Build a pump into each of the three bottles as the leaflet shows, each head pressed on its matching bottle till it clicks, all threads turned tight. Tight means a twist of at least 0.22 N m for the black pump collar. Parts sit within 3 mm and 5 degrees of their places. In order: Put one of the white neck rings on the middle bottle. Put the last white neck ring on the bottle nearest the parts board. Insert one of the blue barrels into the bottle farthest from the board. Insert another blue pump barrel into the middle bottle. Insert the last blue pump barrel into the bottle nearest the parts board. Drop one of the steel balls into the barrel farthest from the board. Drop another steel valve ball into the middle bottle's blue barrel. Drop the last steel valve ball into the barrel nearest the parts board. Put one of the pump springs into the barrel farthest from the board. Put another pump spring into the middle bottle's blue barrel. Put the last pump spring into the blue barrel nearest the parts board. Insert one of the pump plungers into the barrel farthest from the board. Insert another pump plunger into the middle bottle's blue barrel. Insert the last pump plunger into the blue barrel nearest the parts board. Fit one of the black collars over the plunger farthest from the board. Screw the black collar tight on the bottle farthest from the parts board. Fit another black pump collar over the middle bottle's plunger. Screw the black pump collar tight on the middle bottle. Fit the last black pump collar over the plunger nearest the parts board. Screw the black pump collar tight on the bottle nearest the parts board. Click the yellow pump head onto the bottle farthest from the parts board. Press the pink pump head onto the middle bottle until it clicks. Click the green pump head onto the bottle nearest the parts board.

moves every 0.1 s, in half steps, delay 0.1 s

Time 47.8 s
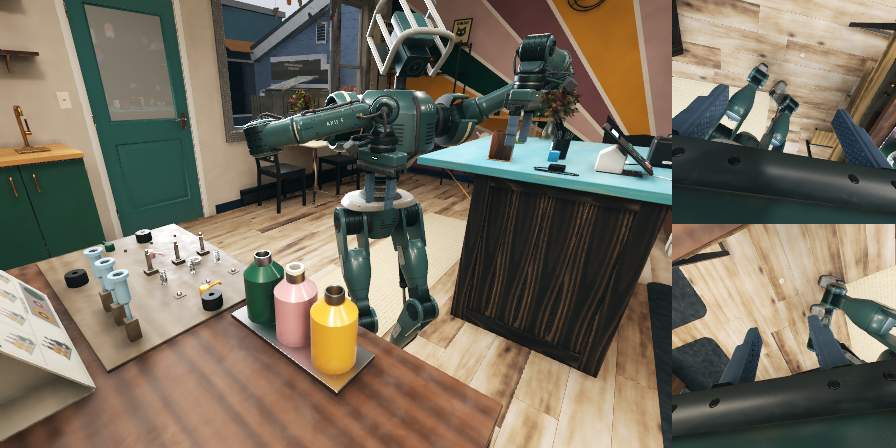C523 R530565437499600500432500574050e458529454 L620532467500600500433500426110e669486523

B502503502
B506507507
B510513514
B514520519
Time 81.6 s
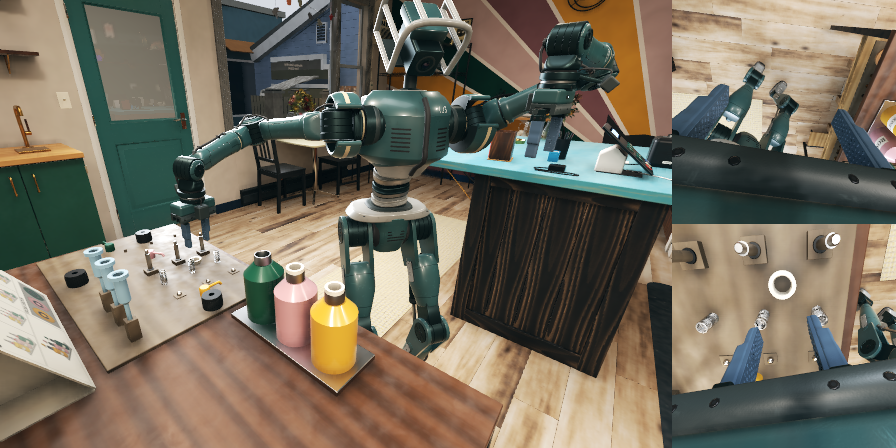C523 R403607463496600502553500585048e435533529 L614532430500600500426500433110e668486481

R477542520495518494500
R491524508499508498500
hold
hold
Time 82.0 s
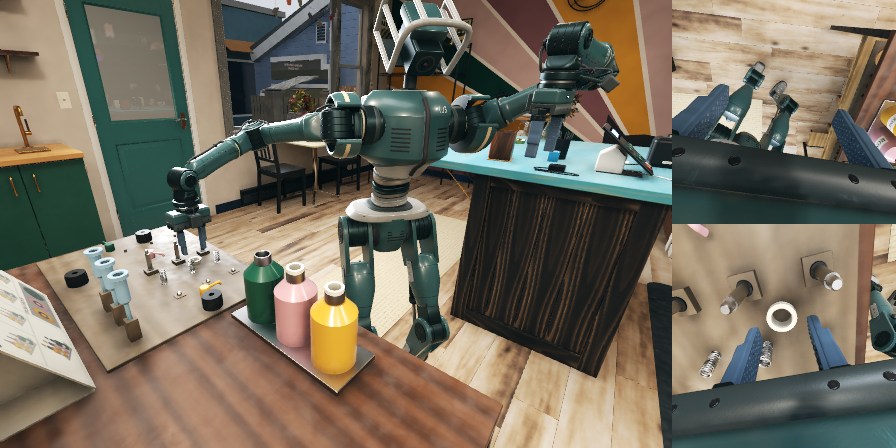C523 R398615467501600500563500578048e436537529 L614532430500600500426500433110e668486481

hold
R498512499e502514499
R496524499e500516494
R496530499e500514494
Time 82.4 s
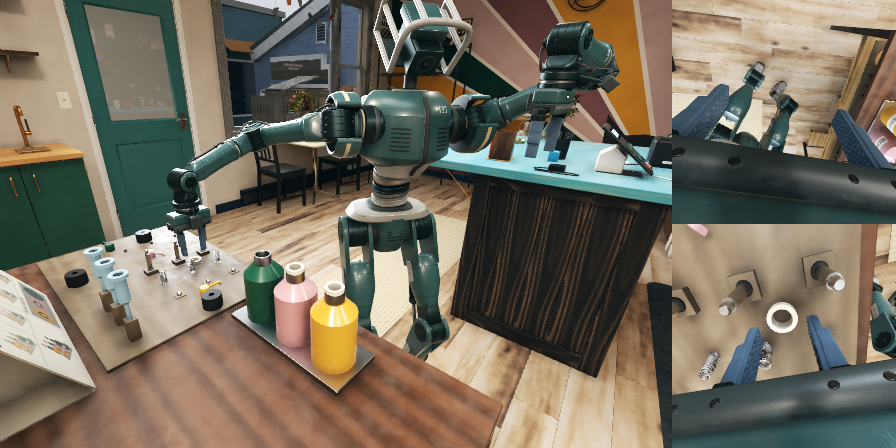C523 R398616467500600500563500578048e436538529 L614532430500600500426500433110e668486481

R498530499
R501524498
R500518500
hold
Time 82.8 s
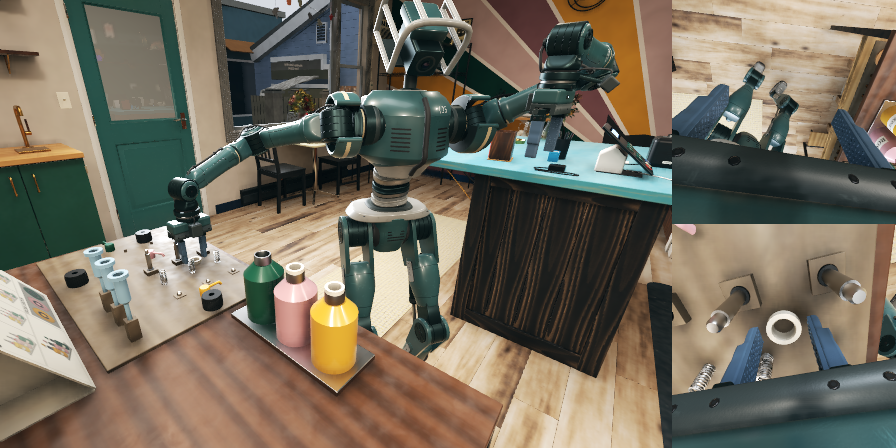C523 R398622466500600500563500578048e436541527 L614532430500600500426500433110e668486481

R500502500
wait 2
R500500500500500500460
R500500500500500500460
R500500500500500500460
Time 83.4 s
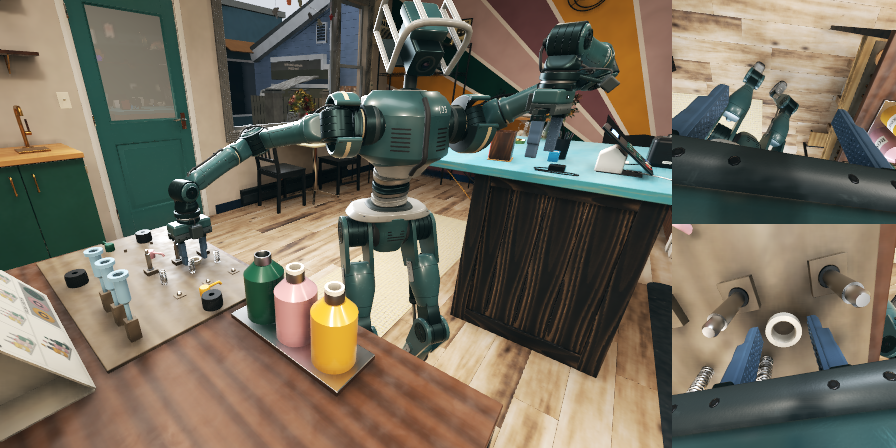C523 R398623466500600500563500578047e436541527 L614532430500600500426500433110e668486481

R500500500500500500462
hold
hold
R500488500
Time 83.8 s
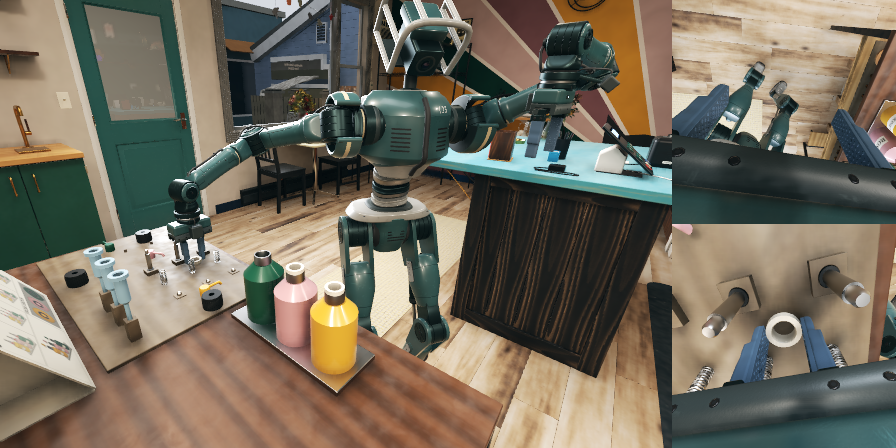C523 R398623466500600500563500578035e436541527 L614532430500600500426500433110e668486481

R501466498500496500500
R509438492500488500500
R524412482500478500500e502466515
R543404469500470500500e500468508
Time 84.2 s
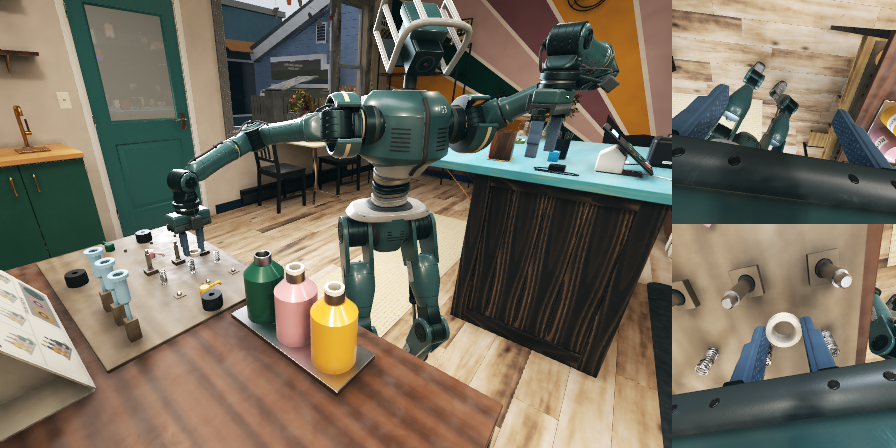C523 R399613465500600500558500582035e436538529 L614532430500600500426500433110e668486481

R559410455500466500500e494468498
R571422444500466500500e489476486
R581434438501466498500e486484477
R586442436501466498500e480486461
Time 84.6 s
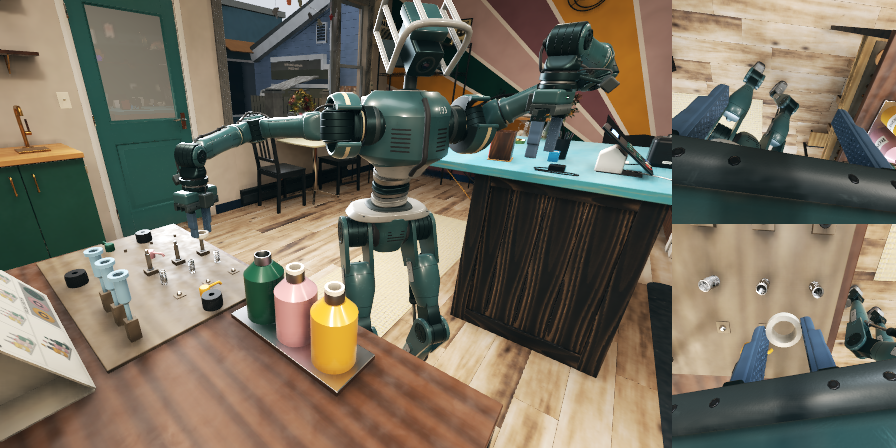C523 R412594455499600500536501593035e435531529 L614532430500600500426500433110e668486481

R586452434501468498500e477492450
R591458431501468498500e475492443
R592462429500466500500e475496430
R594466430500466500500
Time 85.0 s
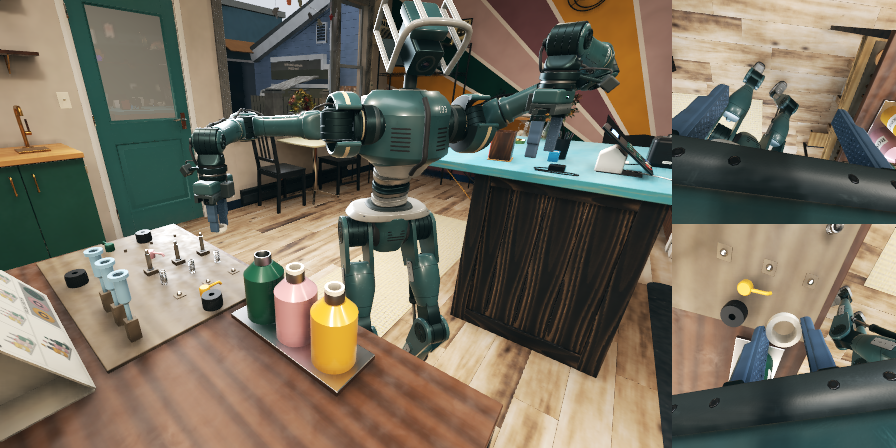C523 R431584441499600500512500599035e430529519 L614532430500600500426500433110e668486481

R594470428499468498500
R594478428501468498500
R596482428501468498500
R594488430500468500500
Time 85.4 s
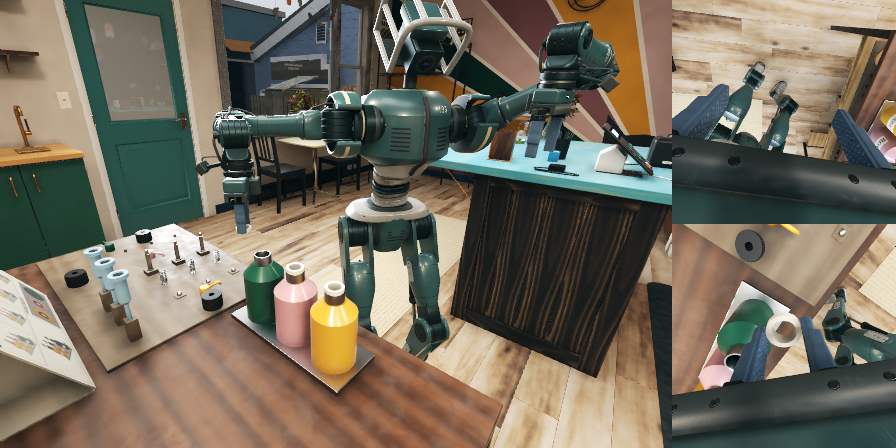C523 R452578426499600500487500599035e425527500 L614532430500600500426500433110e668486481

R586494436498470499500
R572502446499474498500
R551510461501482498500
R530512477500490500500
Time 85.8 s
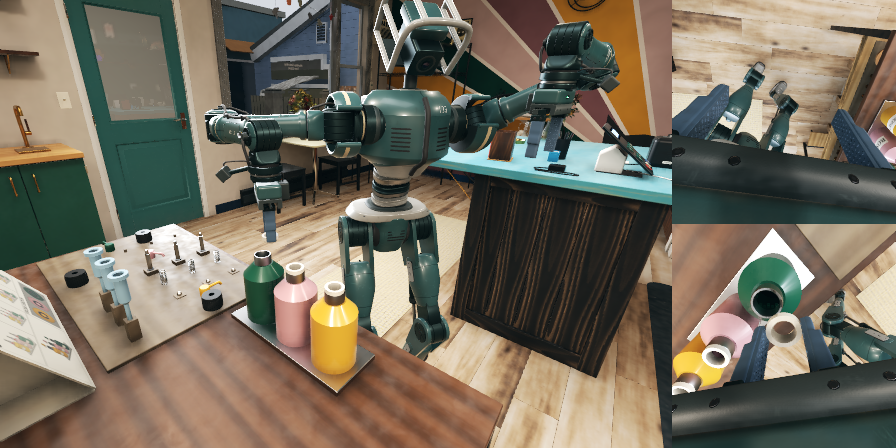C523 R469577413500600500467500594035e426525478 L614532430500600500426500433110e668486481

R511506491
hold
hold
R500500500
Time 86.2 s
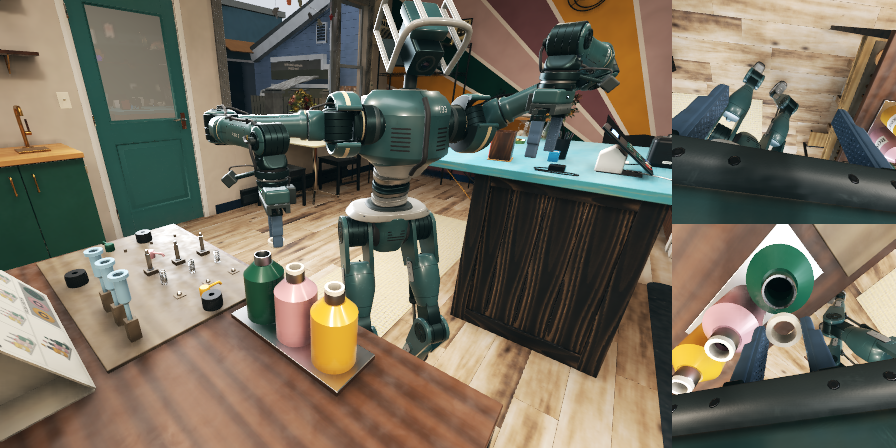C523 R471578411500600500464500593035e427525473 L614532430500600500426500433110e668486481

R498500499
R487502496
R475504493
R471506492
R473508492
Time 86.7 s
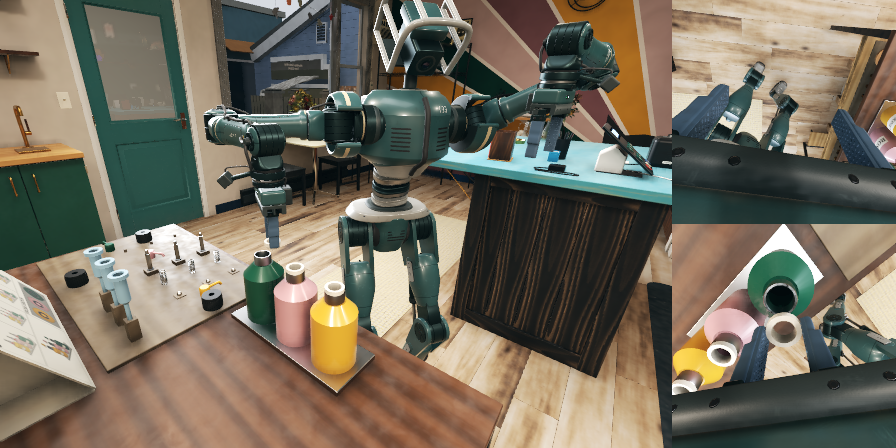C523 R468579410500600500464500593035e427525474 L614532430500600500426500433110e668486481

R479506494
R485506495
R492510498
R498514499
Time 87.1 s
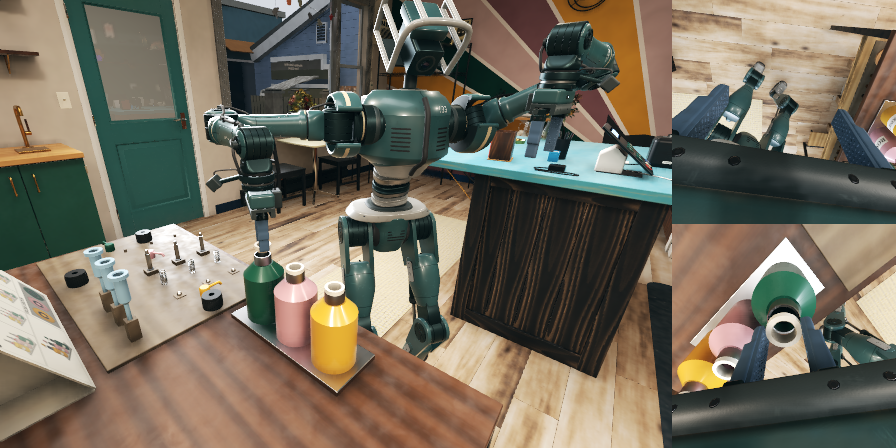C523 R464580409500600500464500593035e426525475 L614532430500600500426500433110e668486481

R500516500
R500514500
R500510500
hold
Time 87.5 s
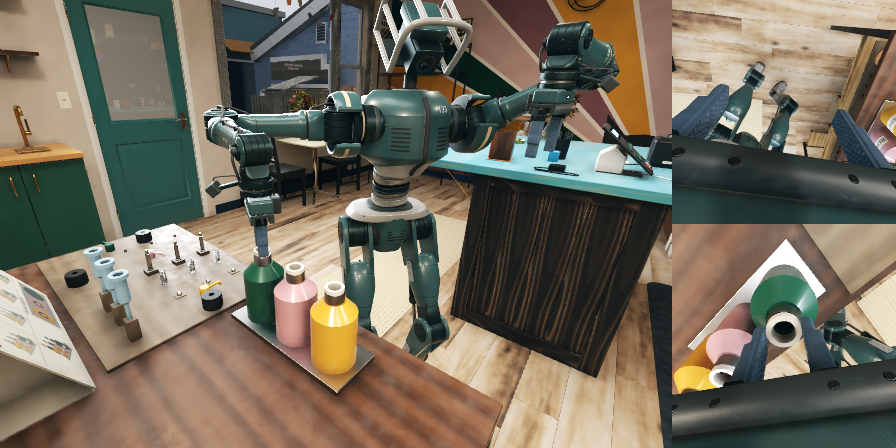C523 R464584409500600500464500593035e426525475 L614532430500600500426500433110e668486481

hold
hold
R500500500500500500513
hold
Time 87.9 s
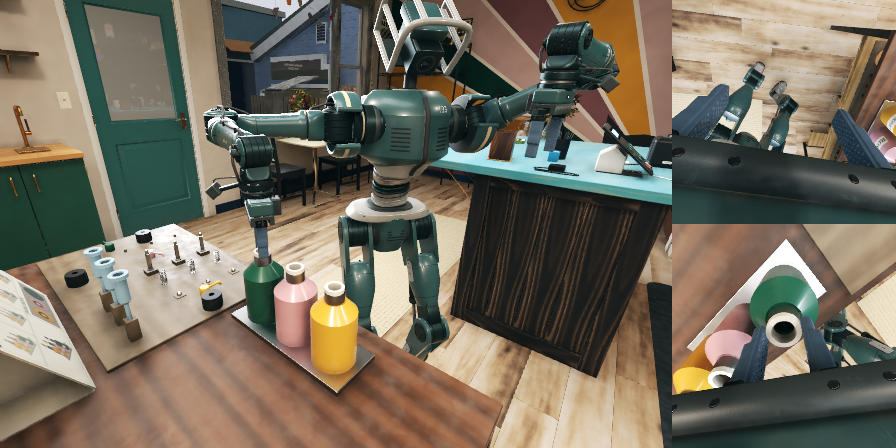C523 R464584409500600500464500593036e426525475 L614532430500600500426500433110e668486481

hold
hold
R502488501
R506468502498500501500
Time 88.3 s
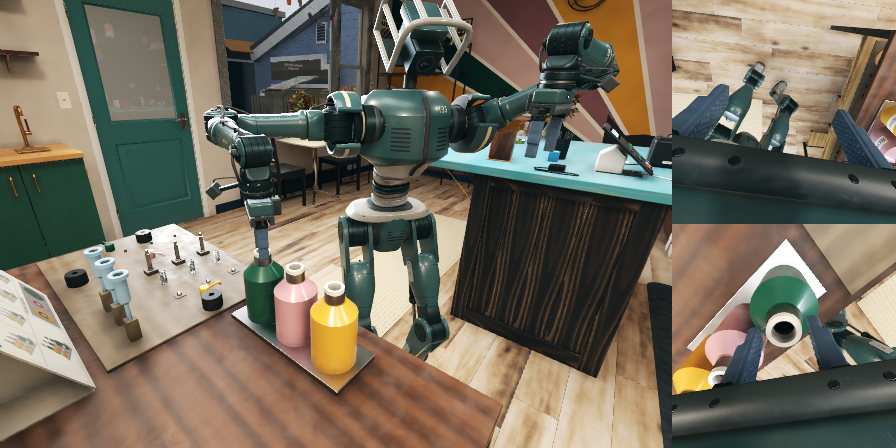C523 R464584409500600500464500593048e426525475 L614532430500600500426500433110e668486481

R490456499497502503500
R456456493498504508500e497506510
R419464486497504510500e497506518
R390476484497504512500e497504524
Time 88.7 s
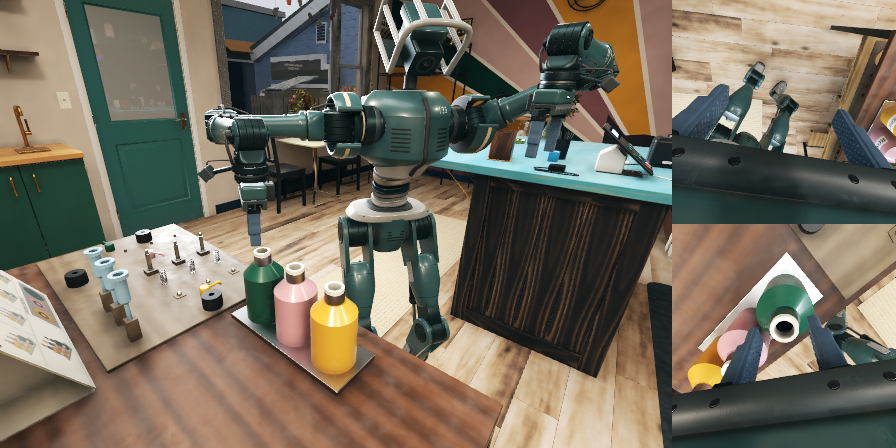C523 R458575408496600498466500594048e426525476 L614532430500600500426500433110e668486481

R373488486496506513500e498502527
R366494488495506515500e500504523
R367498492495506515500e498504520
R366500496495508517500e498502520
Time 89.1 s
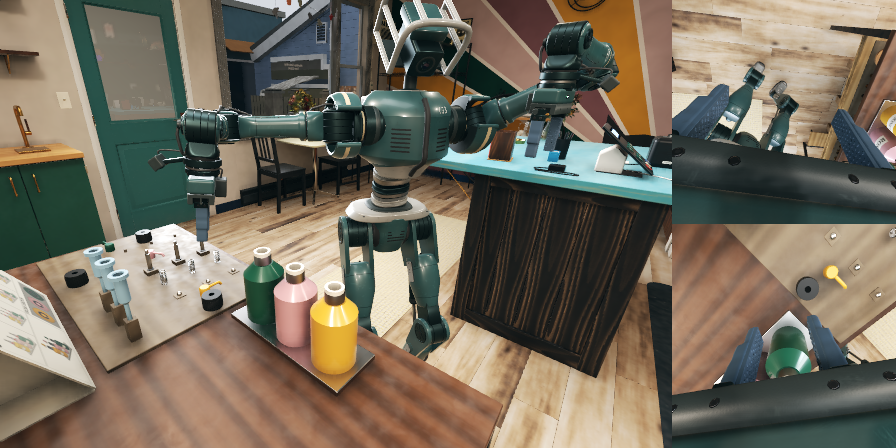C523 R430572405486599496470500595048e425526481 L614532430500600500426500433110e668486481

R366504502495508517500e498500514
R367506507495506515500e499500510
R366508511495506515500e500502506
R364512514495506517500
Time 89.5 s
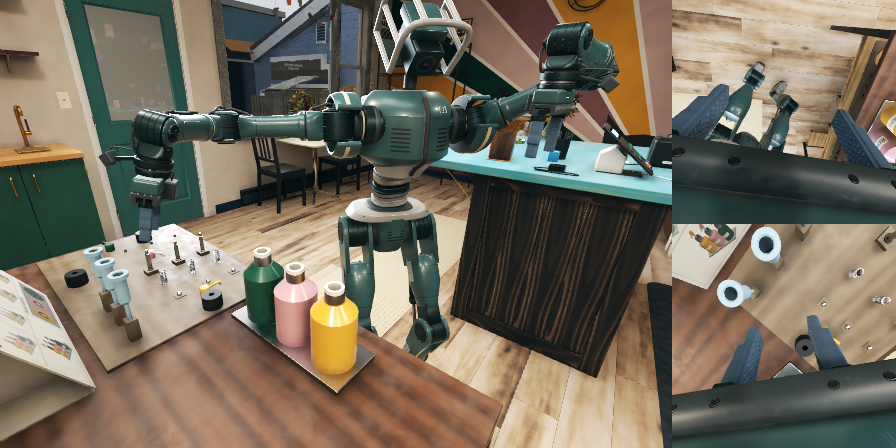C523 R402573405476597494475500597048e425526484 L614532430500600500426500433110e668486481

R370514516495506517500
R378516518497506516500
R399516518498504514500
R425516513497504512500
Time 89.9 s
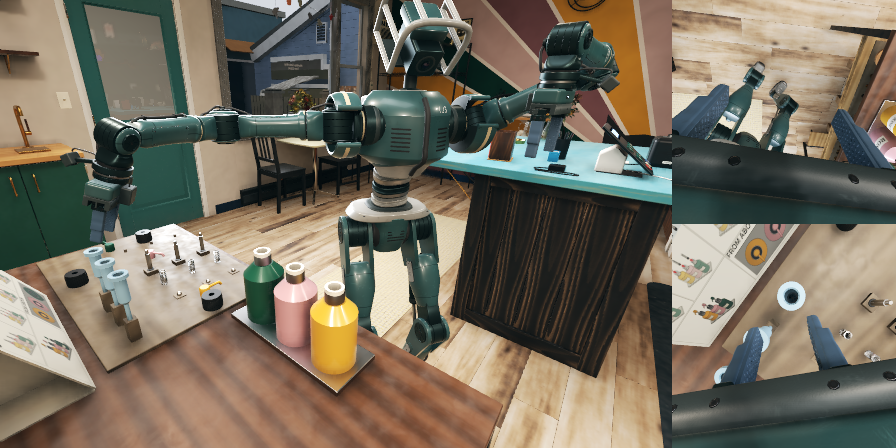C523 R375576409466594493480500598048e425526483 L614532430500600500426500433110e668486481

R455512510498502508500
R482506503
R496502499
hold
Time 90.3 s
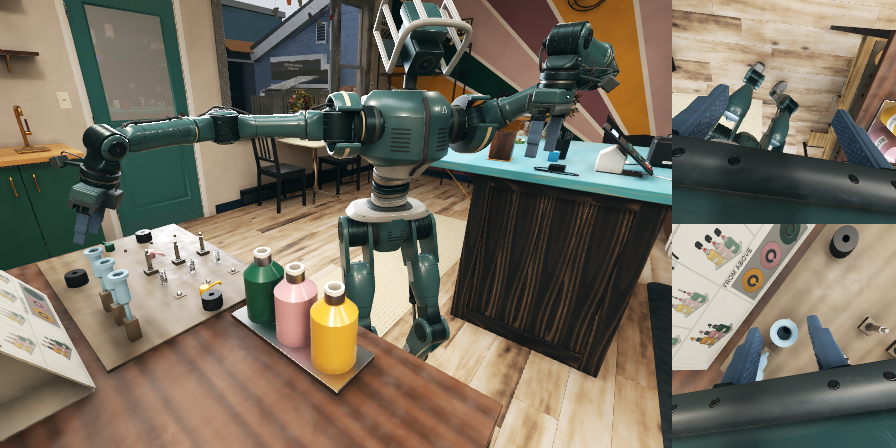C523 R367578411462592492480500598048e425525481 L614532430500600500426500433110e668486481

hold
hold
R501516496
R502532494
R501532496
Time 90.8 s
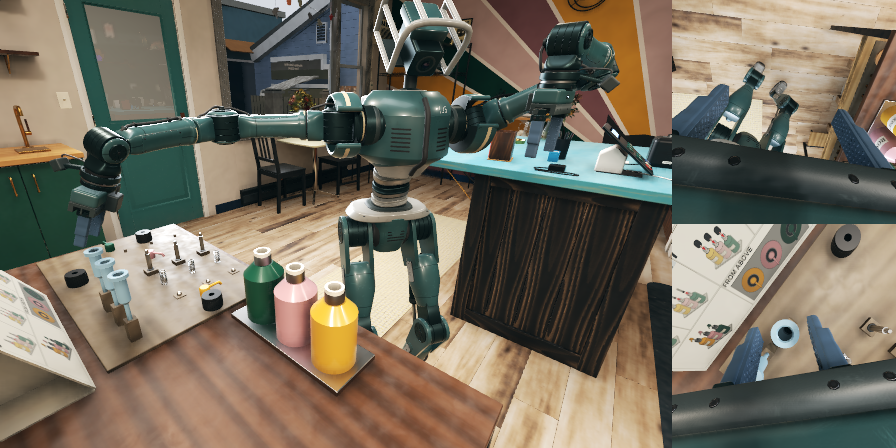C523 R367581410462592492481500598048e425525481 L614532430500600500426500433110e668486481

R501522498
R500514500
R500512500
hold
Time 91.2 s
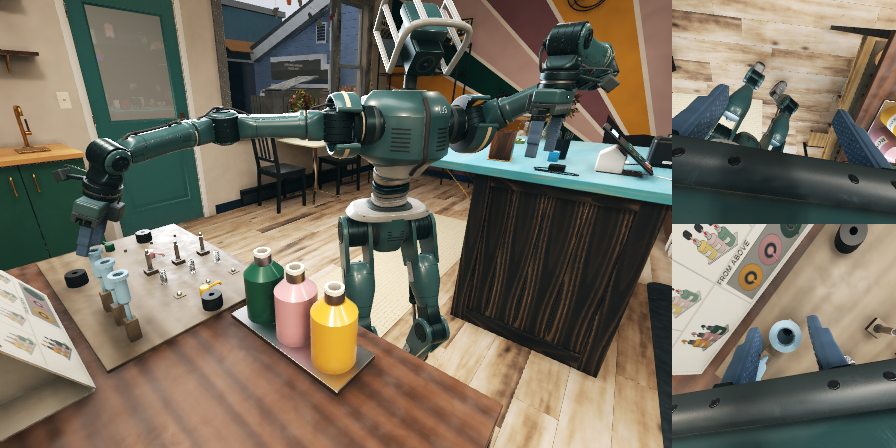C523 R367585410462592492481500598048e426525480 L614532430500600500426500433110e668486481

hold
hold
R502500501500500500460
R500500500500500500460
R500500500500500500460
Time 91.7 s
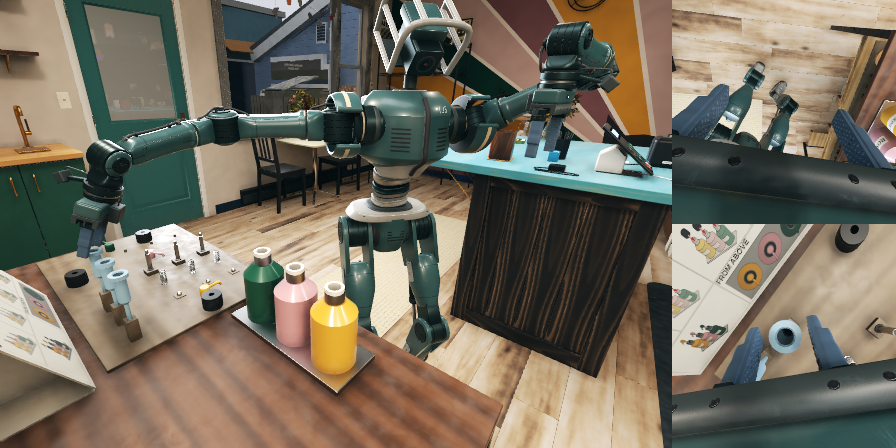C523 R367586410462592492480500598044e426525480 L614532430500600500426500433110e668486481

R500500500500500500465
hold
hold
R500488500
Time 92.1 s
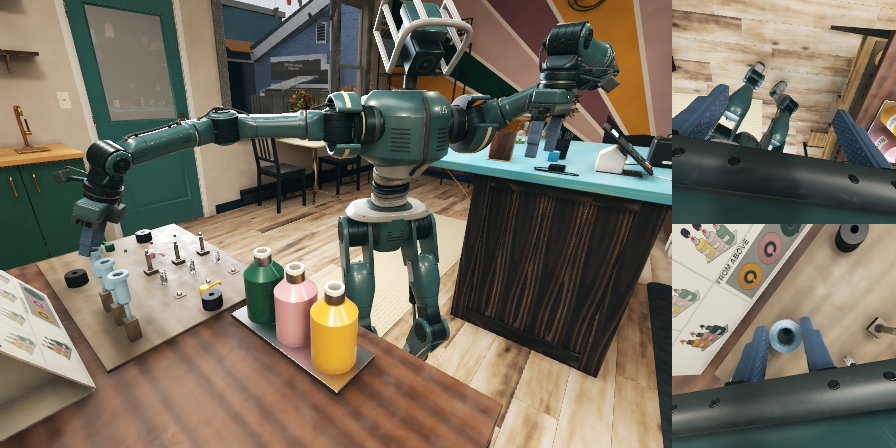C523 R367586410462592492481500598034e426525480 L614532430500600500426500433110e668486481

R500466500
R500434500
R502402501500498500500
R507382498500490500500e501500496
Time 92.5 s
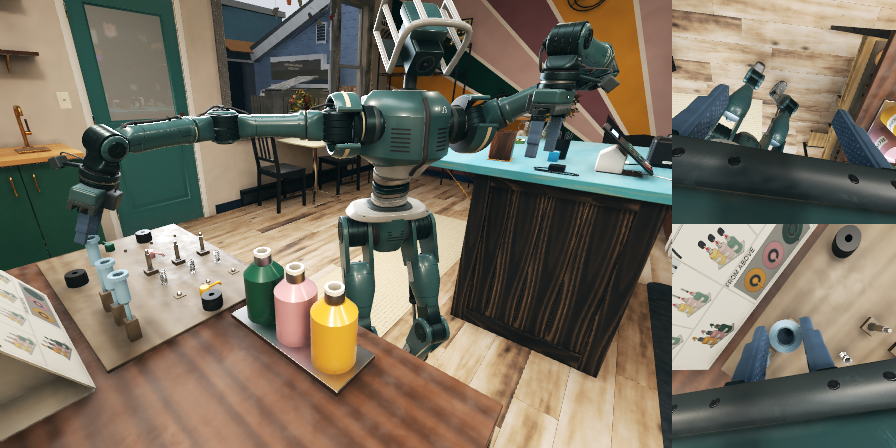C523 R367575410462592492480500598034e425525481 L614532430500600500426500433110e668486481

R517376492500478500500e503502490
R533380489502470501500e501500488
R555386485502466501500
R577398481500466500500
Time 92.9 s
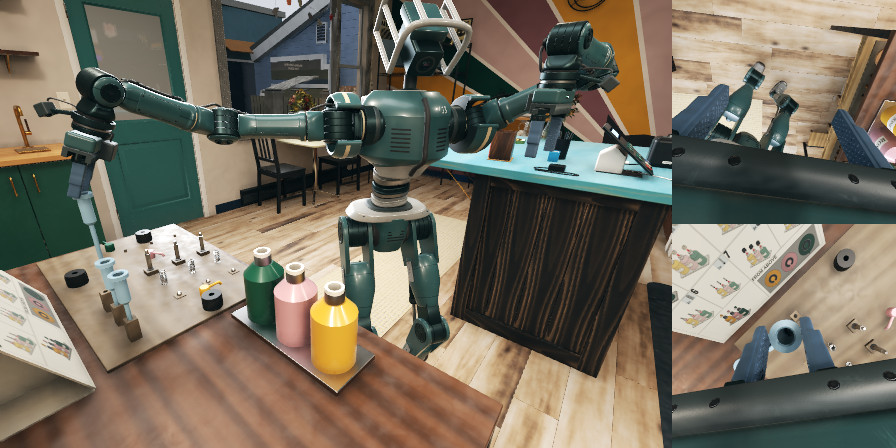C523 R372549409463592486464500593034e426525480 L614532430500600500426500433110e668486481

R595416476500466500500
R610434472501466498500
R619450470501466498500
R625464470501466498500
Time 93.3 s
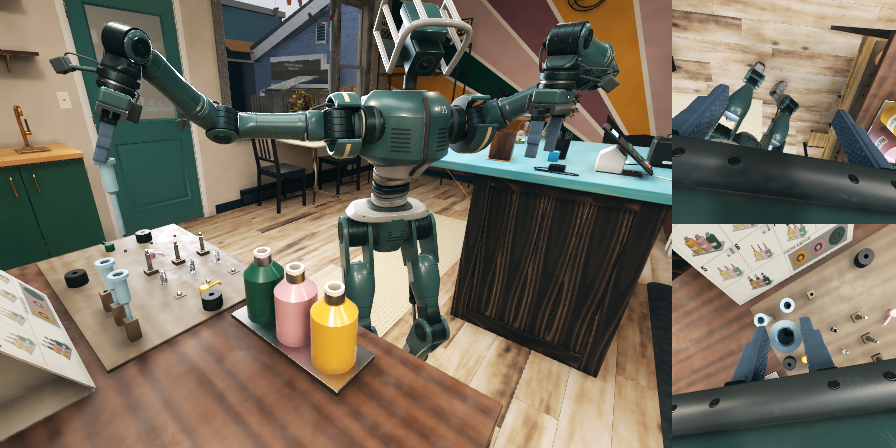C523 R393532404468592477442500582034e426524478 L614532430500600500426500433110e668486481

R630478469501466498500
R634488469501466498500
R636496469502466501500
R634502470500468500500
